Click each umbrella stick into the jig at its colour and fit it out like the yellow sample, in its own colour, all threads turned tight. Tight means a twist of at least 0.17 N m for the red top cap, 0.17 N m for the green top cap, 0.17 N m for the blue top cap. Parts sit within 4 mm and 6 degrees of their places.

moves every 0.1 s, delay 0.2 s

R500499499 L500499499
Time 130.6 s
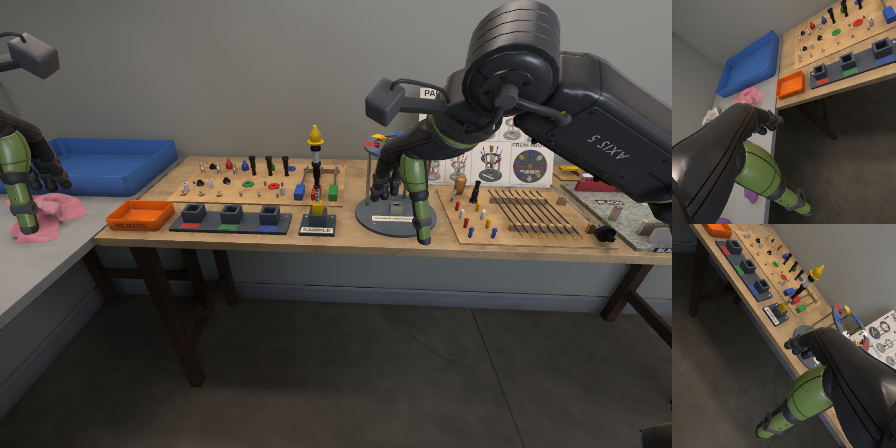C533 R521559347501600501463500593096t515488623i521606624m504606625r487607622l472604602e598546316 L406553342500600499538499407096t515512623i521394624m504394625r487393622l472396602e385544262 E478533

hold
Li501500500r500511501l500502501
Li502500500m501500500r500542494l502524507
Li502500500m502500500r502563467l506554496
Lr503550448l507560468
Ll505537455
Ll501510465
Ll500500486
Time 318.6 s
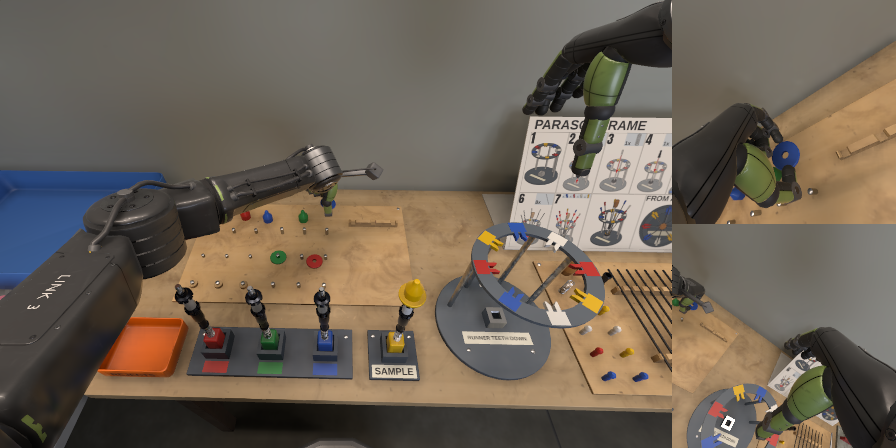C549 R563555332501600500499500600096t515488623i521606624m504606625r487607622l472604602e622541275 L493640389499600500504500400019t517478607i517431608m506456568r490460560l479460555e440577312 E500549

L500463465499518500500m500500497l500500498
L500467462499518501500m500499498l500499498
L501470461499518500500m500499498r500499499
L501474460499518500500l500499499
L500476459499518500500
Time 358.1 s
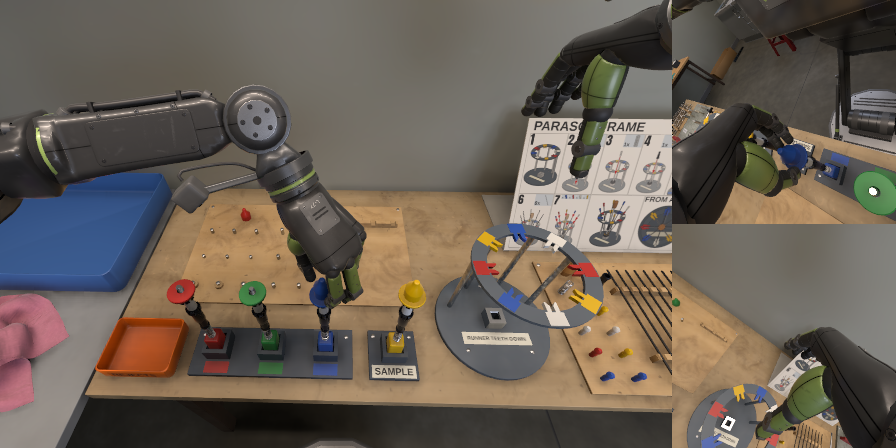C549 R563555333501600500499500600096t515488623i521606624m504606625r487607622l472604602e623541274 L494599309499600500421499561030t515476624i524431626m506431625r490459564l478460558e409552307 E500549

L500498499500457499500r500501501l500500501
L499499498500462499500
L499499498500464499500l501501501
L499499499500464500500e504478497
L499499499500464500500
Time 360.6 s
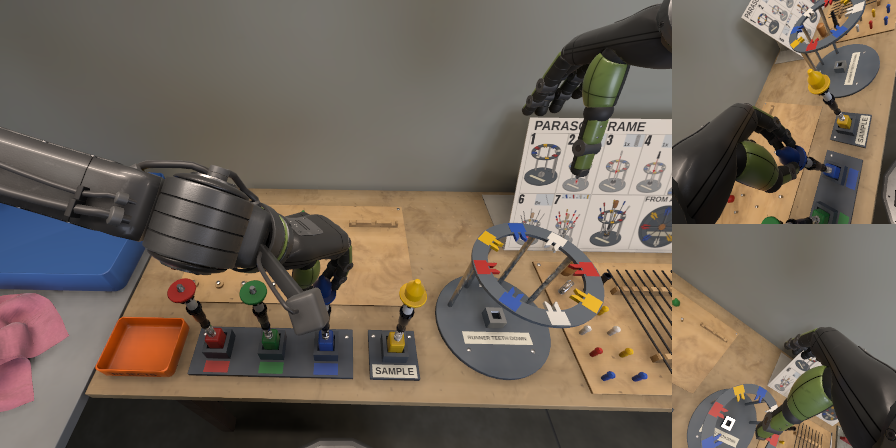C549 R563555333501600500499500600096t515488623i521606624m504606625r487607622l472604602e623541275 L494598308499600500424499436017t516470624i525439626m506437625r491460560l479460555e403532300 E500549

L500500500499534499500r499499498l500499498
L500500500500535499500e498526506
L500500500500538500500e502544513
L499500499499541500500t499486496r500499499l500499499e507545515
L500500499499545500500
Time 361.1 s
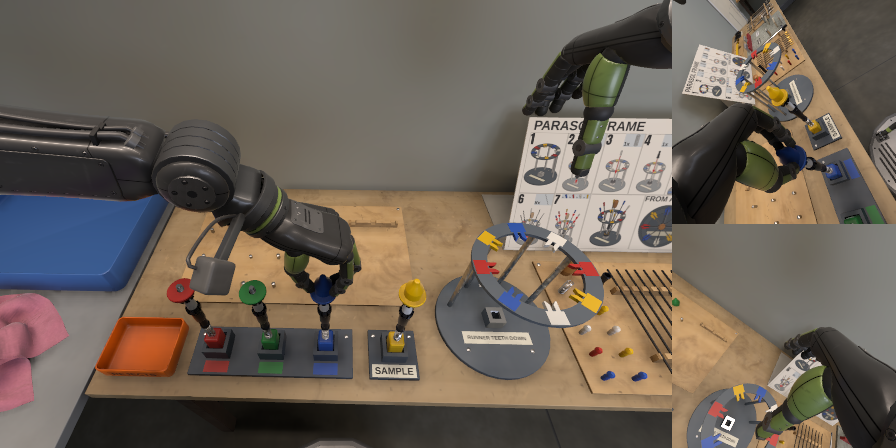C549 R563555333501600500499500600096t515488623i521606624m504606625r487607622l472604602e623541275 L494598309500600501400500497017t516470624i525439626m506437625r490459557l479459552e397536298 E500549

L500500498500550500500
L501500498500552500500r500498499
L501499498499552501500e542509521
L500499497499553501500
L500500497500552501500t500487497i498506498e547496516
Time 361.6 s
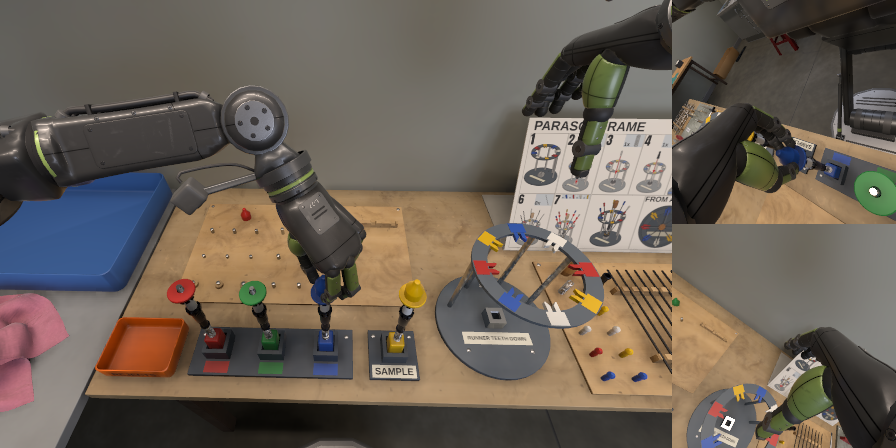C549 R563555333501600500499500600096t515488623i521606624m504606625r487607622l472604602e623541275 L495599309500600500434500575017t515470624i525439626m506437625r490458556l478459551e408553307 E500549

L499499498500537501500t500494499i499503499m500503499
L499499498t500501500i500499500m500499500
L498500498500503500500t500502500i500498500m500497500
L498500499t500504500i500496500m500495500
Lt500505500i500492500m500494500r500501502l500501502
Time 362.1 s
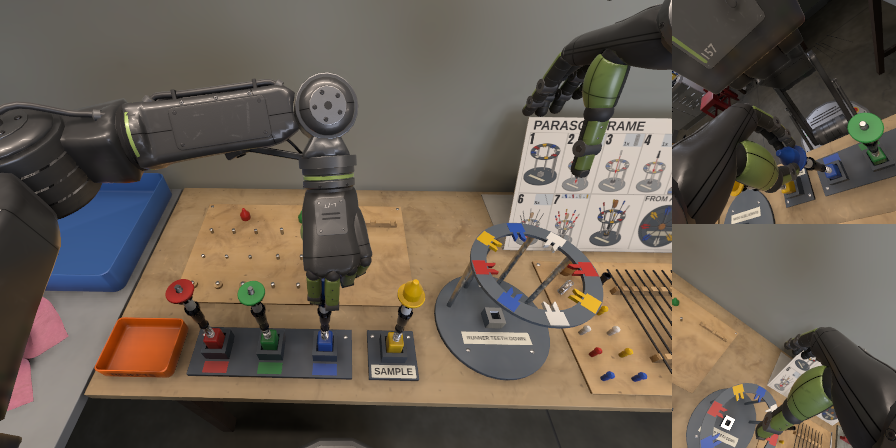C549 R563555333501600500499500600096t515488623i521606624m504606625r487607622l472604602e622541275 L494598308499600500489500599019t515472625i524438626m506436625r490457556l478459551e425552314 E500549

Lt500503500i500494500m500496500r500502506l501502505
Lm500499500r500501505l500501504
L500498499500494500500r500501503
L500498499500473500500r500500502l500500502e479497494
L500498499500452500500r500500502
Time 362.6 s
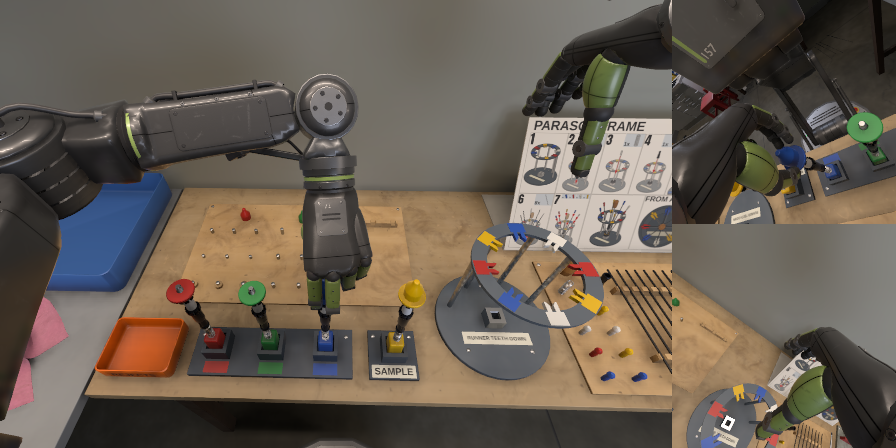C549 R563555333501600500499500600096t515488623i521606624m504606625r487607622l472604602e622541275 L495599308500600500488500599030t515476625i524430626m506430625r490459561l478460555e425553314 E500549

L499498499500442500500r500500502e452492481
L499499499500441500500r500500502l500500502
L499499499501446500500r500500502
L500499499501450499500r500500502e471474479
L500499499500456499500l501500501
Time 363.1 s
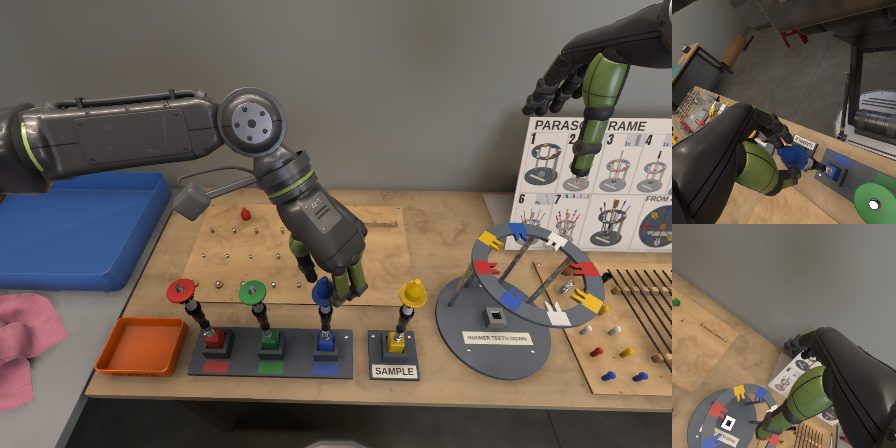C549 R563555333501600500499500600096t515488623i521606624m504606625r487607622l472604602e623541275 L495598308498600500415499552030t515476625i524430626m506431625r490459564l478460558e408549306 E500549

L499498499500461499500r500501501
L499499498500464499500
L499499498500466499500l500501501
L499499498500466500500e503494500
L499499499500464500500
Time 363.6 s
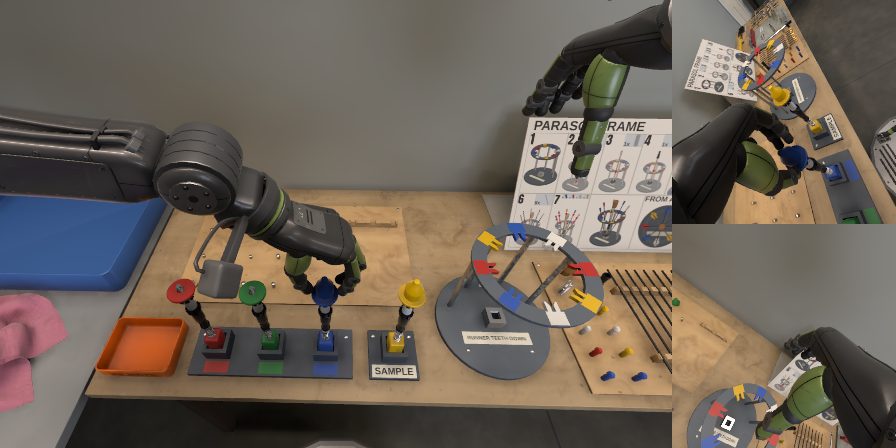C549 R563555333501600500499500600096t515488623i521606624m504606625r487607622l472604602e623541275 L495598308500600500402500480030t515476625i524430626m506431625r490460566l479460559e398536298 E500549

L499499500500463499500
L500498500501459500500
L500499499500454500500
L500499498500448500500
L500499499500444500500e564486521
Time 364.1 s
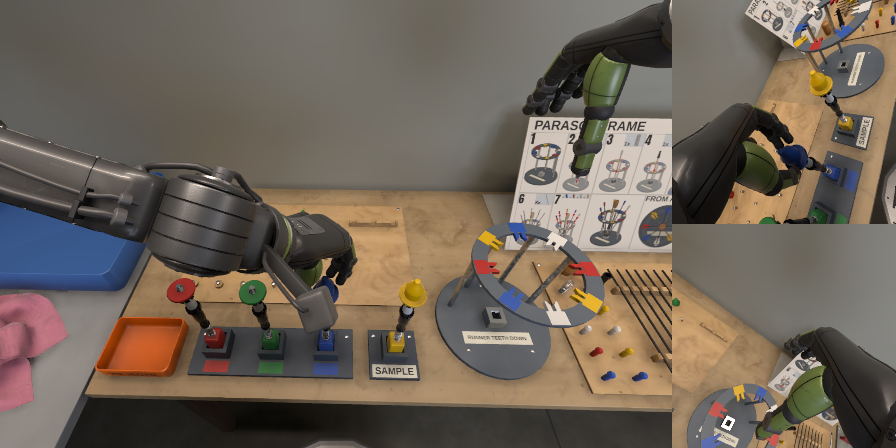C549 R563555333501600500499500600096t515488623i521606624m504606625r487607622l472604602e623541275 L495598308499600500438499422030t515476625i524430626m506431625r490460566l479461560e404533301 E500549

L500498499501450500500t500494500i499507500m500505500
L499498498501467501500
L498500498500484501500t500494500i500507500m500505500
L498500499500493500500t500497500i500507500m500505500
L498500499500500500500t500497499i500503499m500502499
